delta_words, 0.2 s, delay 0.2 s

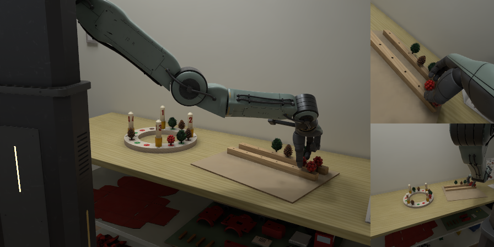R 406 443 1183, 7 99 14, 48 -15 86, 43, tips 19 25 149, 31 87 150, 8 87 150, -13 48 80. Base. Camera 506, 0 26 96, 100 -1 0

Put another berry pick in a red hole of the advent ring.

R down 6 tipaway 0 close 15t500508500i500492500m500492500 B500500500
